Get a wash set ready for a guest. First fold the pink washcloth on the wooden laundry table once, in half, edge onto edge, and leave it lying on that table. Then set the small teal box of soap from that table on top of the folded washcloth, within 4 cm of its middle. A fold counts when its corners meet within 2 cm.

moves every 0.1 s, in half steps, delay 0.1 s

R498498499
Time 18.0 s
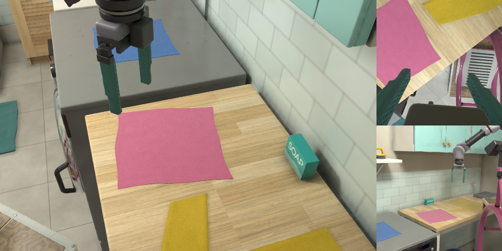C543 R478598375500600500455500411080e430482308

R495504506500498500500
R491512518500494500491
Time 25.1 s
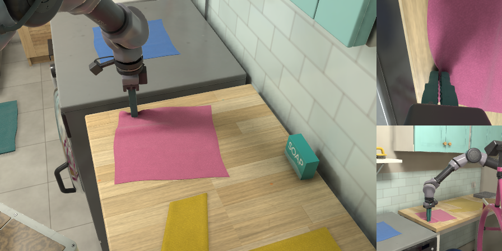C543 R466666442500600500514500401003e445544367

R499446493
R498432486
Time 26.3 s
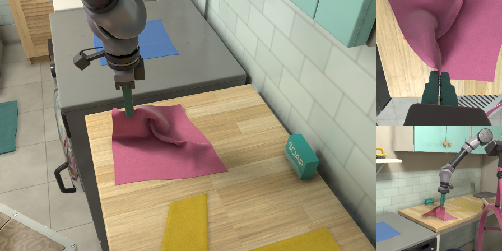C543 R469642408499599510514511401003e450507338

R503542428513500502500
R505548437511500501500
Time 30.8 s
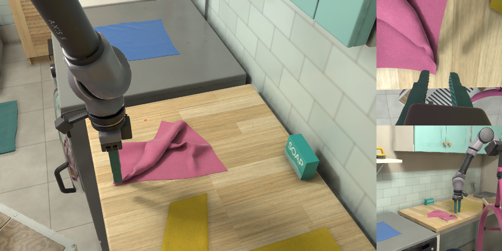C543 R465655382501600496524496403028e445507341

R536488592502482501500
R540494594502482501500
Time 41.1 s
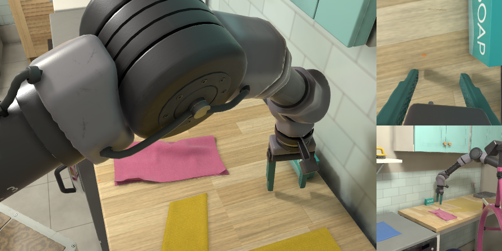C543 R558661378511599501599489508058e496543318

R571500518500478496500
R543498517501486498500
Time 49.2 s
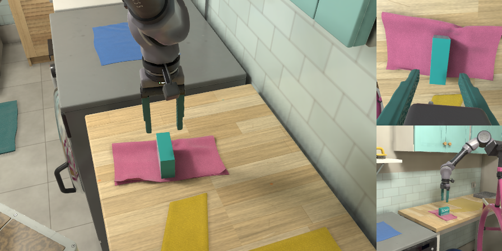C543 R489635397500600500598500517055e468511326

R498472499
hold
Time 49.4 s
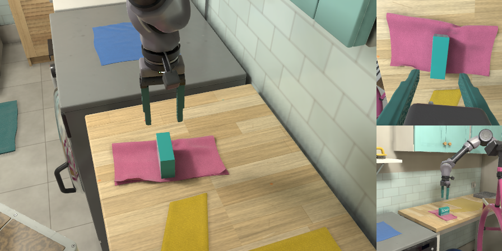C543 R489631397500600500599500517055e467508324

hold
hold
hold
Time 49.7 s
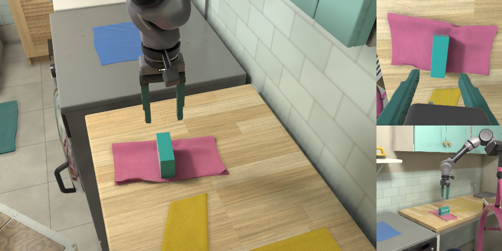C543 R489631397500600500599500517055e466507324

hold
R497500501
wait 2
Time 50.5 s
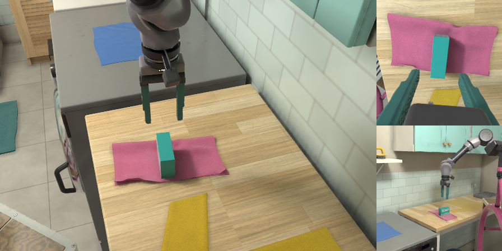C543 R489631397500600500599500517055e466508324

hold
hold
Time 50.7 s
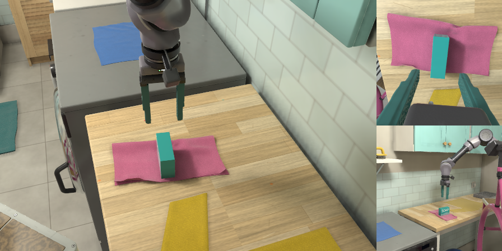C543 R489631397500600500599500517055e466508324

hold
hold
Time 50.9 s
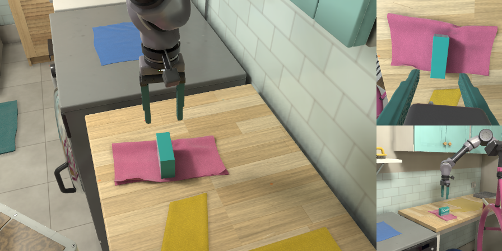C543 R489631397500600500599500517055e466508324

done
